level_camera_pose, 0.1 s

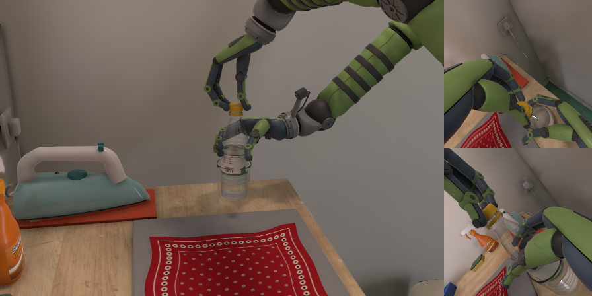R 33 411 992, -50 26 -83, -85 0 52, 55, tips 15 3 146, 23 73 144, 6 74 145. L 38 310 1022, 7 100 -1, 98 -7 -17, 27, tips 15 -21 147, 23 -64 143, 6 -64 144. Camera 543, 0 38 93, 100 -1 0
R508603498450526417415500552055t500500500i500500500m500500500 L509578506507600499598493483027t500500500i500500500m500500500

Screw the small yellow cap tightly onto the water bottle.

R509603498455526414412500547041t501509501i499489498m500495499 L509578505507600497592493463013t501484500i499508497m500507498
